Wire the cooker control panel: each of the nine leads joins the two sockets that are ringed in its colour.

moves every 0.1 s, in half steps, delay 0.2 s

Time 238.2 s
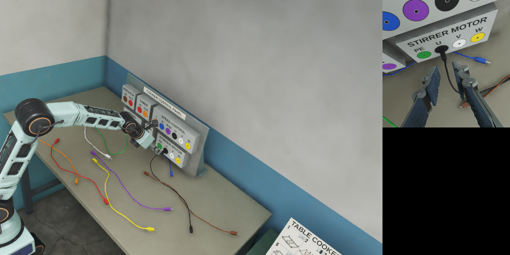C535 R501742536546577544568501427026e408659451

R447498474488534519500
R440502487489534517500
R434506500495534509500
R428508509499536499500
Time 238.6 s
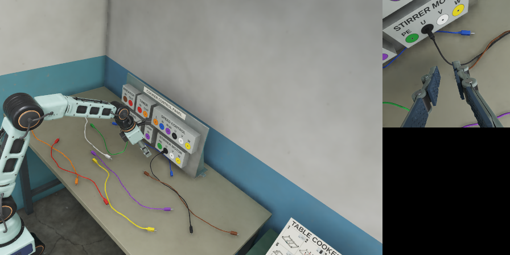C535 R490741529544586525548501413026e400657452

R427510516500536494500
R428510523501536490500
R431510526503536489500
R431510529501536487500
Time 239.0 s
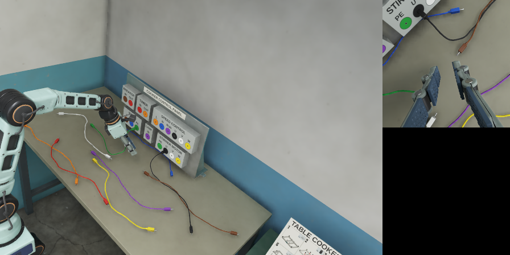C535 R474743532550586512524500403026e393656454

R433510530500536486500e491512541
R431510531501536484500
R436512530500534483500
R440510528498530482500
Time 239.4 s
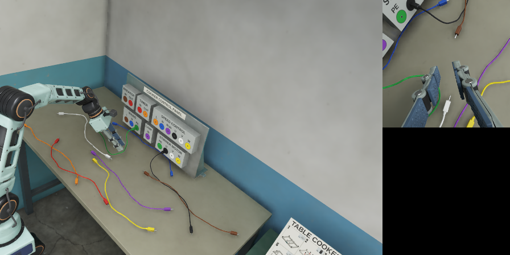C535 R459745538560580498497500400026e389657461

R450510524497528486500
R455508521498522490500
R465508516498516496500
R473504511499510499500
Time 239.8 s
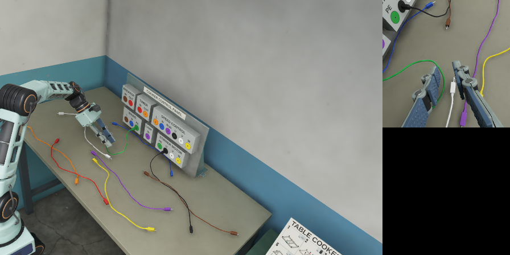C535 R447747543567572483475500403026e386663474

R482504508
R489502506
R494502503
R497502503
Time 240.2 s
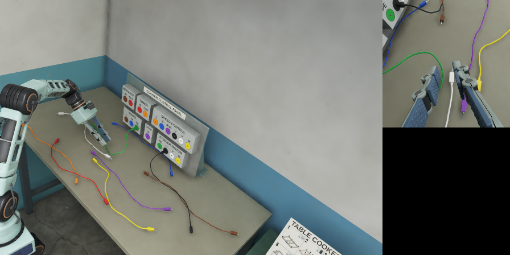C535 R442748546567571478469500405026e384666480

hold
R500500500
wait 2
R504510498501502499500
R508522497501506499500
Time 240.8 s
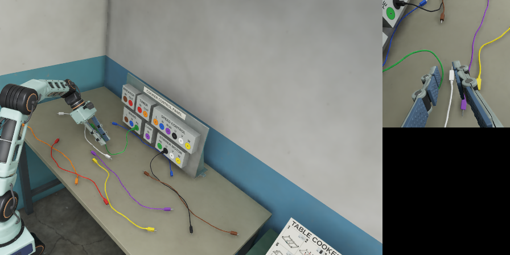C535 R441748546567571478469500405026e384666480

R511542497500510500500
R515556495500512500500
R513556495500510500500
R508544497500508500500
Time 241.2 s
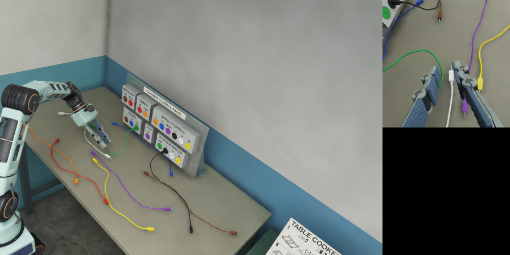C535 R443753546566571476465500406026e384668483

R504534498
R501524501
R500514500
R500510500
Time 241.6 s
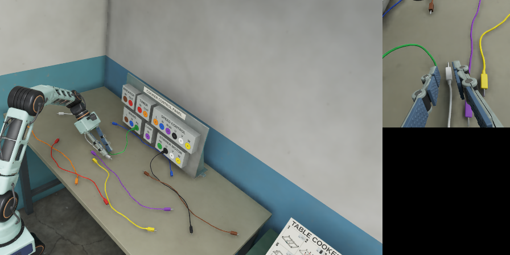C535 R445763545565571471459500409026e386672489

hold
R500502500
hold
hold
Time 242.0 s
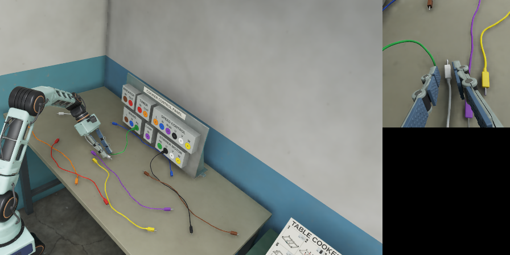C535 R445765545565571472460500408026e386673490

R500502500
R499504499
hold
R500500500
R500500500500500500474
R500500500
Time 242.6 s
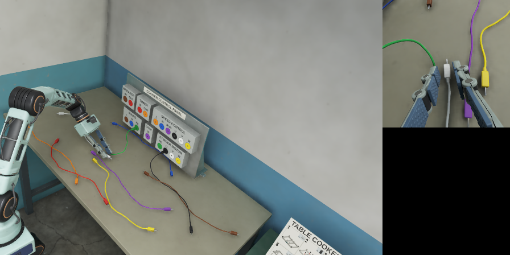C535 R445766545565571472460500408026e386673490

hold
hold
hold
hold
